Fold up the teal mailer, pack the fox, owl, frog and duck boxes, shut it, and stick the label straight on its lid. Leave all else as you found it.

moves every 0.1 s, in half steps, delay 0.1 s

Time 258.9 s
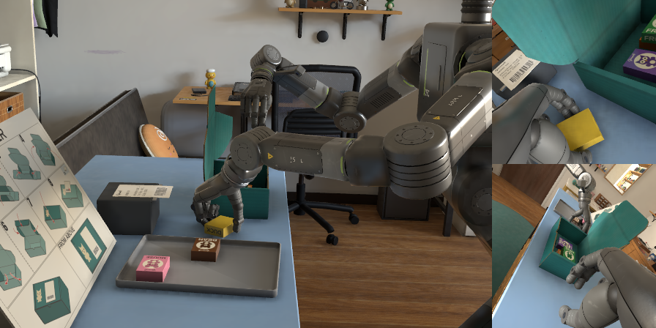C516 R513591651495597476482475405032t515524624i523570625m506570625r490540566l479539559e582585691 L491618546511598518586500450051t515486624i524420626m507420625r490460566l479461559e569567472

Lt500496500i500505500m500505500
Lt500496500i500505500m500505500
Lt500499500i500501500m500501500
Lt501494499i500502499m500501499r500500499l500500499
Lt501489498i500504499m500503499r500500497l500500497
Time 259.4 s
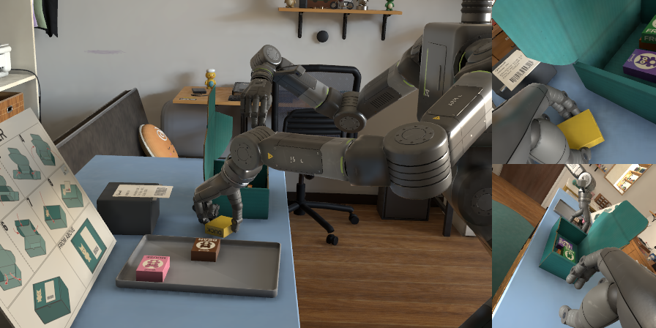C516 R513591651495597476482475405032t515524624i523570625m506570625r490540566l479539559e582585691 L491618546511598518586500450043t515484625i524425626m507425626r490460566l479461559e569567472

Lt501488498i499505499m499505498l501500497
Lt501488498i499507499m499506498r500500497
Lr500500497l501499498
Lm500506499l500500498
Lr500500497l500500498
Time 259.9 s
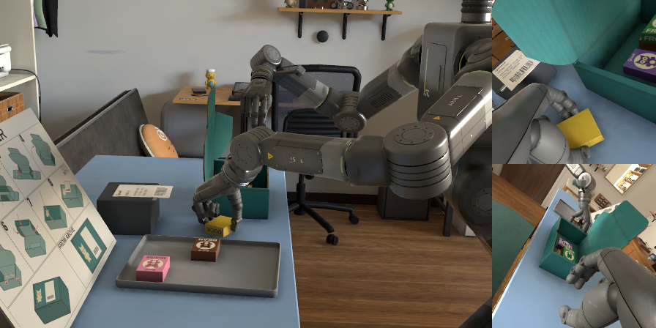C516 R513591651495597476482475405032t515524624i523570625m506570625r490540566l479539559e582585691 L491618546511598518586500450041t515482624i523425625m506425625r490460561l479460555e569567472

Lt500489498l500500498
Lr500499497l500499498
hold
hold
L501484493r500499498l500499498
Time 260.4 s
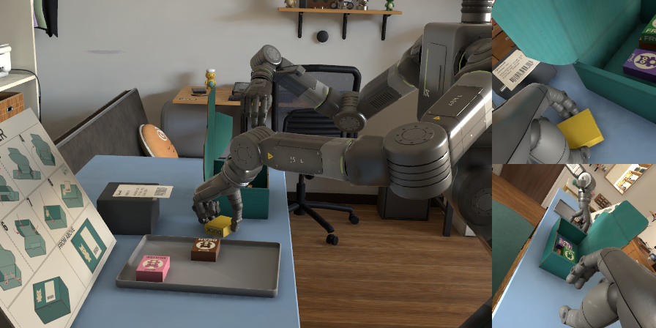C516 R513591651495597476482475405032t515524624i523570625m506570625r490540566l479539559e582585691 L491618546511598518586500450041t515482624i523426625m506426625r490459558l479459553e569567472

L502466486e481476507
L503452476
L508452473r499498499
L516448476
L525444484
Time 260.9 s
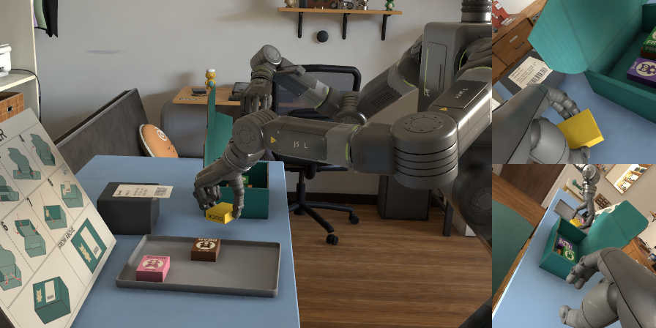C516 R513591651495597476482475405032t515524624i523570625m506570625r490540566l479539559e582585691 L492608542511598518586500450041t515482624i523426625m506426625r490457556l478458551e570562469

L529448507500494500500
L530454529500488500500
L529468558501482499500
L523482576501478499500
L515492588500474500500
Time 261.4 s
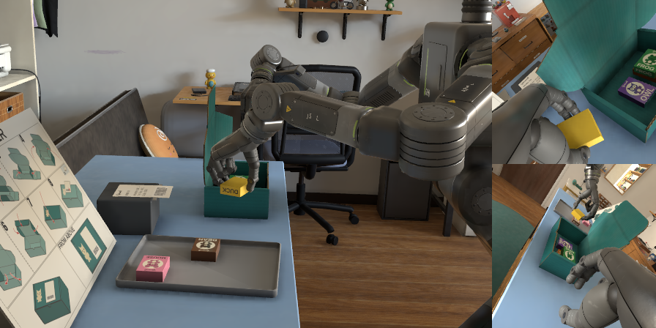C516 R513591651495597476482475405032t515524624i523570625m506570625r490540566l479539559e582585691 L499597550509598519591500458041t515482624i523426625m506426625r490457556l478458551e572558466

L509498593500470500500
L502504595501468499500
L496506595501466499500e412516617
L493506595500464500500
L493506587500468500500
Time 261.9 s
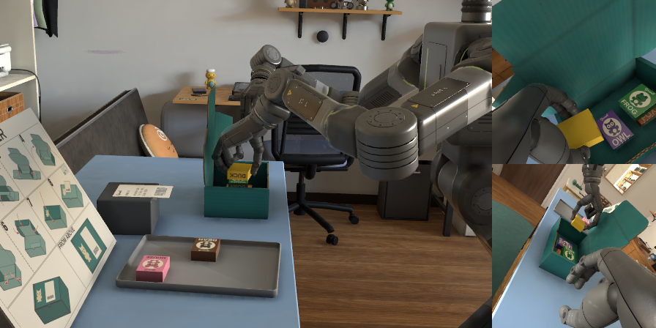C516 R512591651495597476482475405032t515524624i523570625m506570625r490540566l479539559e582585691 L500596574504598521599500484041t515482624i523426625m506426625r490457556l478458551e559562481

L497506558500480500500
hold
L500504497501498501500
L501502493
hold
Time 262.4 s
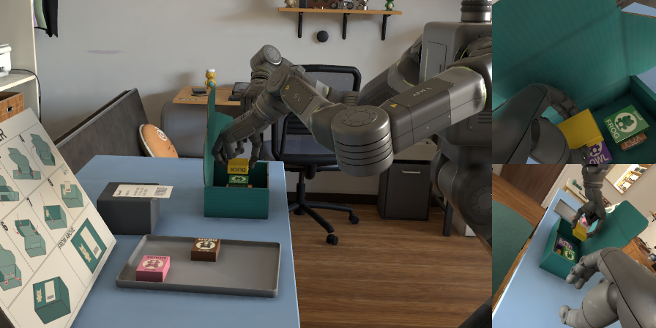C516 R513591651495597476482475405032t515524624i523570625m506570625r490540566l479539559e582585691 L499597584500598521600500497041t515482624i523426625m506426625r490457556l478458551e552564493

L501518499
L501548499
L501568496
L500566494e490522542
L501554496500498500500
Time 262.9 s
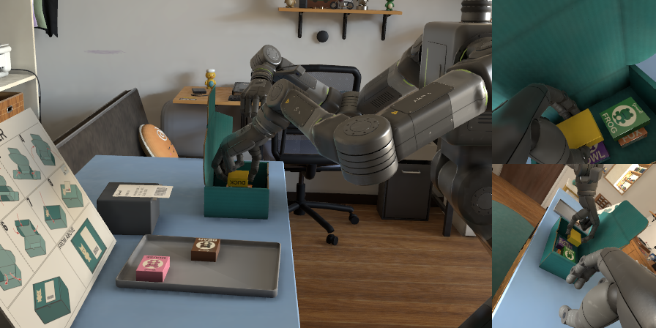C516 R513591651495597476482475405032t515524624i523570625m506570625r490540566l479539559e582585691 L499606584501598521600500497041t515482624i523426625m506426625r490457556l478458551e553568493

L503542497
L503528497t500494500i500503500m500503500
Lt500499500i500501500m500501500
L501506496t500501500i500499500m500499500
Lt500501500i500498500m500498500
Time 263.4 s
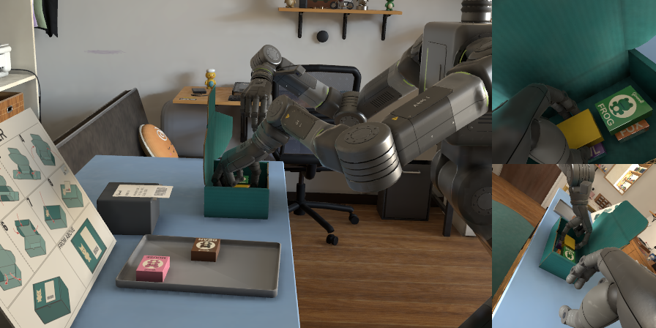C516 R513591651495597476482475405032t515524624i523570625m506570625r490540566l479539559e582585691 L499613584500598521600500497043t515483624i524425625m506425625r490457556l478458551e555571494

Lt500502500i500498500m500498500
Lt500503500i500497500m500497500
Lt500505500i500495500m500495500r500502504l500501503
Lt500503500
Lr500502507l501502506
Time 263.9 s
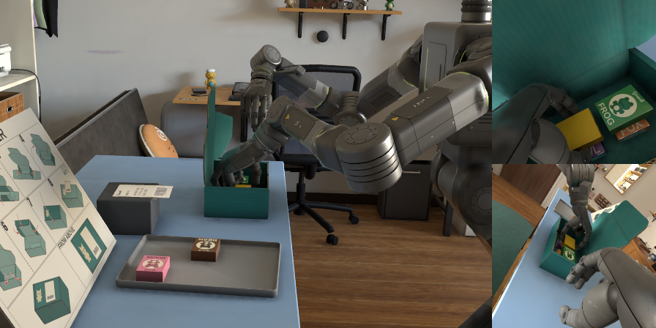C516 R513591651495597476482475405032t515524624i523570625m506570625r490540566l479539559e582585691 L499613584501598521600500497052t514487624i524420625m506420625r490458558l478459552e555571494

hold
Lr500500504l500500503
Lr500500502l500500502
Lr500500502
hold
Lr500500501l501500501
L500498497
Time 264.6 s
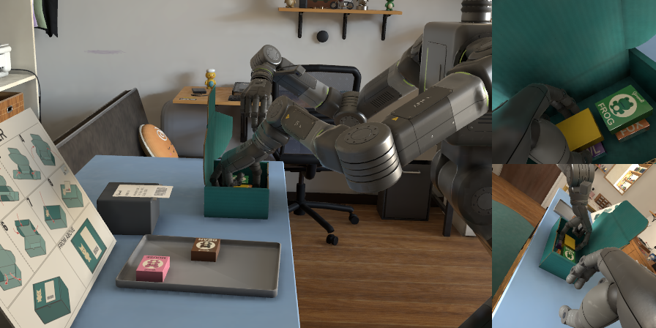C516 R513591651495597476482475405032t515524624i523570625m506570625r490540566l479539559e582585691 L499613584500598521600500497054t514488624i524419625m506419625r490459565l478461559e555571494

L500472497
R501502490 L501442499
R499510456504496501500 L501424499
R498518418508492499500 L501428496500504500500t501497500i500503500m500503500
R496524395510488498500 L502454480500516503500t501491500i500508500m500509500e478470516
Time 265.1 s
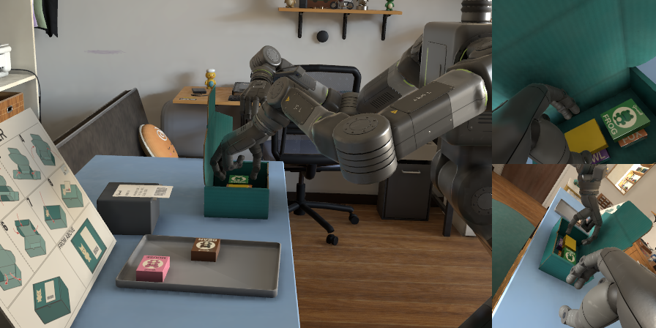C516 R512592646495597477483477404032t515524624i523570625m506570625r490540566l479539559e581585690 L499601585500598521600500497054t514488624i524419625m506419625r490459566l479461559e553568494

R496524393510488498500 L503480463501528508500t500498500i500501500m500502500e496478489
R496524395510490498500 L506496454502536513500t500490499i500504499m500504499r500500499l500500499e508486475
R495524403508490499500 L507498456504538514500t500499500i500503500m500503500r500500501l500500501
R498532424506492500500 L507498456502538513500t500496500i500505500m500505500l500500501
R500538452503496500500 L506496457501538514500t500497500i500504500m500504500
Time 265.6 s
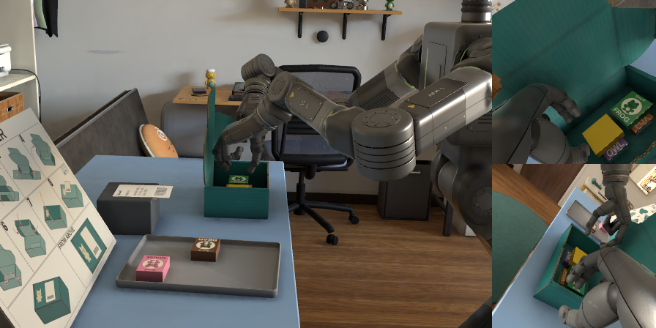C516 R511598621498599485493485401032t515524624i523570625m506570625r490540566l479539559e572588677 L500596576497597522595509471038t515480624i524426625m506426625r490459566l479461559e558563482

R501544477 L506496457501538514500t500495499r500500499
R501548493 L506498457502538513500t501482496i499508498m500508497r500500497l501500498
R501550499 L504498456502538513500t500501500i500499500m500501500r500501500l501500500
R501546499t500502500i500498500m500497500 L504500453502538513500t501493499i500504500m500504499r500500499l500500499
R503530497t500504500i500496500m500495500 L504498453501540514500t499508502i501498501m500497502r500500501l500500501
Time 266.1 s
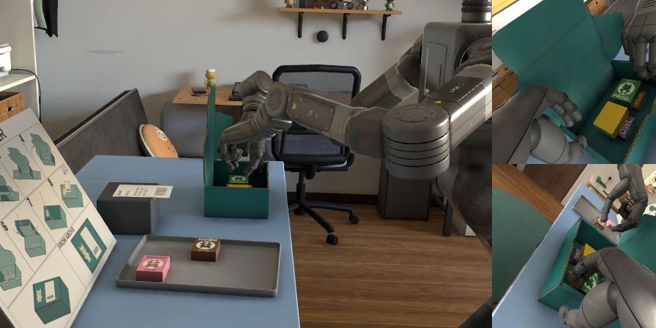C516 R511609617499599486493486401032t515524624i523570625m506570625r490540566l479539559e573592673 L501594566493597525579520442024t515471623i523431625m506432624r490460565l479461559e567559470

Rm500495500 L504498453502540513500r500500501
Rt500504500i500496500m500495500 L506498454502538513500
R501502499t500503500i500496500m500495500 L506500454502538513500m500499500
Rt500503500i500496500m500495500 L506498454501540514500
R501504499t500503500i500496500m500494499 L503498454501538514500
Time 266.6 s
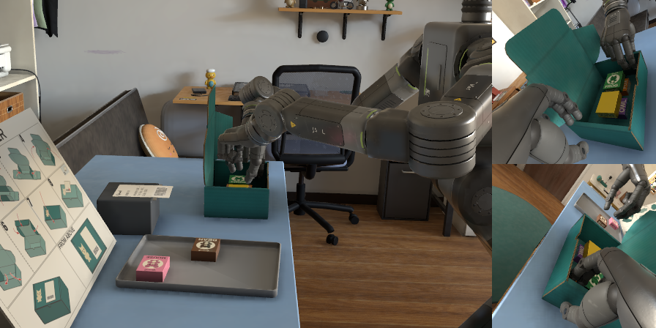C516 R511611617498599486493485401019t515529624i523564625m506562626r490540566l479539559e574593673 L501593555490595529553529421030t515476624i524431625m506430625r490460566l479461560e574556464

R500510497t500503500i500496500m500494499 L496498454505534512500
R500518497t500504500i500496500m500495500 L483498450511530512500
R503524497t500504500i500496500m500498500 L458498442521520516500
R503530497t500501500i500496500m500502500 L435498437529510515500
R503530500t500499500i500496500 L419500447533500514500e461532541
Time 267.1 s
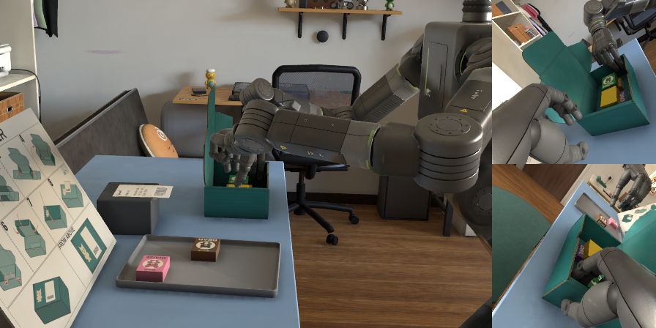C516 R510613617497599485493485401009t515533624i523558625m506556625r490541564l479539559e575593673 L496591543486590541529544415031t515476624i524430625m506430625r490460566l479461560e576561464

Ri500496500 L413502466535496512500
Ri500495500 L419506501529490510500
Rt500502500i500498500 L435508534520488507500
Rt501514496i499495498m500494498r500500502l500501499 L462506555512490505500
Rt502526490i497490495m499489495r500500499l501501498 L488506559
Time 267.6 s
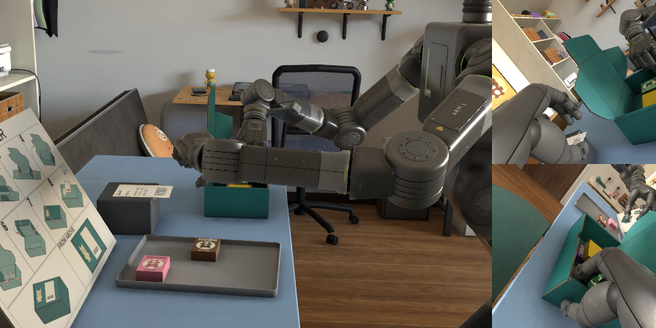C516 R510613617496599485494484401009t515532625i524553626m506558625r490541563l479539559e575594673 L478590544476575561528566430031t515476624i524430625m506430625r490460566l479461560e568571475

Rt504534484i496486492m499486492r500501498l501501497 L517506539500500500500
Rt504532485i497486493r500501498 L533508514499504499500e509492487
Rt504533485i498485493m499489494r500501498l500500498 L542506497496506499500
Rl500500498 L544506502494508498500
Ri495486494r500500499l500500498 L543508509490510496500
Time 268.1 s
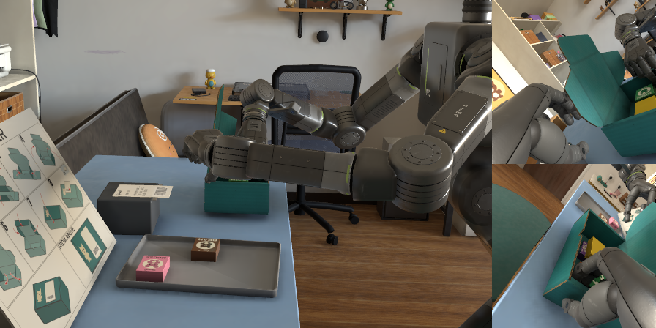C516 R510613617496599486494485401003t515534624i526552624m505553623r490544559l479540555e575594673 L484590551477576561526565429031t515476624i524430625m506430625r490460566l479461560e570573474

R504524498i494488495r500499499l500501498 L539508516486510495500
L534506525484508494500
R503524497501500496500i497486493r500499499l500501498 L530506532484506494500
L525506538484506494500
L518504537486504495500i500499501
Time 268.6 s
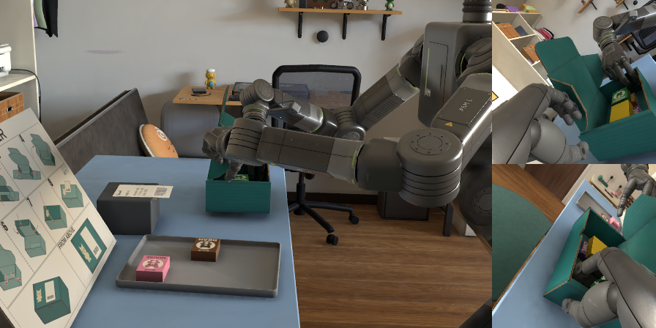C516 R510613617497599486494486401003t515534624i525552625m504553623r490545558l478541553e575593673 L494591557484584553524555420030t515476624i523431625m506430625r490460566l479461560e572569470

Ri495487494r500499499l500501499 L509502524490502496500
L502504507
hold
L498506496
Li501498500
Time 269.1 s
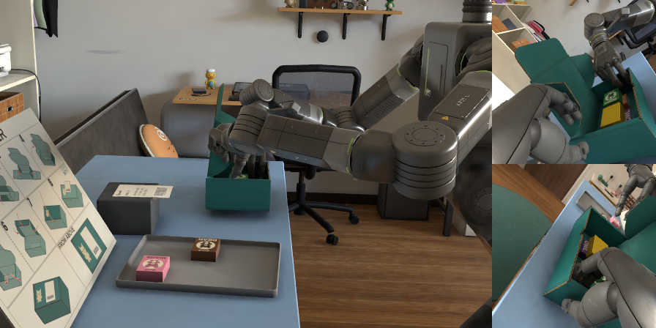C516 R510613617497599486494486401003t515534624i526552624m504553623r490544557l478542551e575593673 L496591561486587548524550417031t515476624i523431626m506430625r490460566l479461560e570566471

L497504495e479486511
L487502475500498500500
Rt503525490i495490496m501491496r500499499 L474500453500496500500
R504516496504500496500t501509498i498497499m501497499r500499500 L469500441
R504508496507500495500t500499500i501500500m500501500r500500501 L475500441499496499500t500503500i500496499m500497500
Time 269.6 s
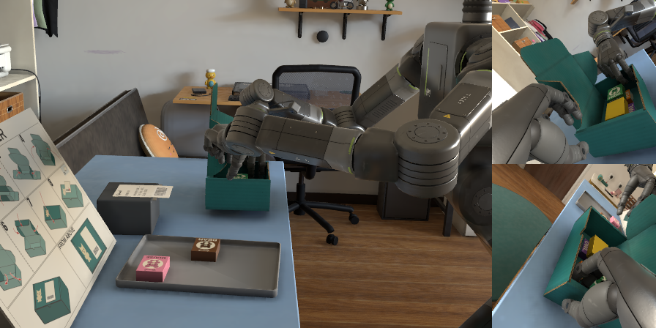C516 R510613617497599486494486401004t515534624i525552625m504553623r490544557l478542551e575593673 L493591555485587548525550417031t515476624i524430626m506430625r490460566l479461560e571565470

R502502494508500497500t500499500i501501500r500501500 L502506443493492496500t500508500i500490499m500491500
R503494497510500498500t500498500i501501500m499501500 L534512447487490494500t500513500i499487500m500487500
R503488497508500499500t501498500i500502500m499502500 L562518454483490493500t501513500i500489500m500488500
R503482497508500499500t501495500i501508500m500506501r500499501l500499501 L573520466481490494500i500494500e537456461
R503488497t501491500i500515500m501514501r500499503l500500503 L563522495484492494500t500504500e517462478
